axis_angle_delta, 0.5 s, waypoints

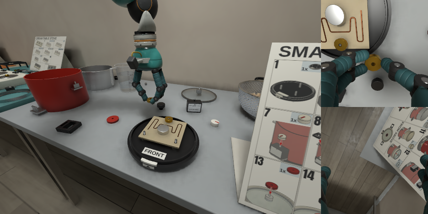R 440 -375 300, 0 0 -100, 71 71 0, 126, tips 0 -75 146, 12 74 147, -12 74 147. L 458 296 105, 0 -4 -100, -19 98 -4, 17, tips 0 18 145, 12 -16 146, -12 -17 146. Base. Head 36 29. Camera 181 53 272, 71 51 -48, 59 -81 0

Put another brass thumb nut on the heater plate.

right position: 0.0 0.0 0.0
left position: 0.0 0.0 0.0; rotation: 0.28 0.96 0.06 0.1; gripper: 0.2; thumb: 0.0 -0.7 -0.2; index: 0.0 0.4 -0.2; middle: 0.0 0.6 -0.2
base: 2.5 -8.4 9.2
head: -0.1 0.0
